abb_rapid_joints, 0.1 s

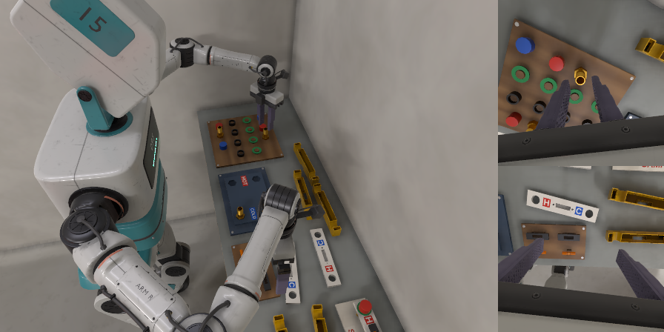R joints 91 51 -87 111 -88 94 -119, 426 -217 167, 0 0 -100, 0 -100 0, 128. L joints 75 64 -81 83 -96 85 -122, 489 435 76, 0 0 -100, 64 -77 0, 38. Torso joints 387. Base. Camera 325 -643 991, 6 68 -73, 99 -10 -2
T_ROB_R: MoveAbsJ [90.9,50.7,-86.7,111.1,-88.0,93.5,-119.4], vmax, fine, tool0;
T_ROB_R: g_MoveTo 128.0;
T_ROB_L: MoveAbsJ [75.2,63.8,-81.3,82.7,-96.1,84.6,-121.8], vmax, fine, tool0;
T_ROB_L: g_MoveTo 38.3;
Set_torso [387.3];
Set_base [0.0,0.0,0.0];

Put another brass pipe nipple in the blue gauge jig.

T_ROB_L: MoveAbsJ [74.2,63.4,-81.6,81.9,-96.4,83.4,-122.2], vmax, fine, tool0;
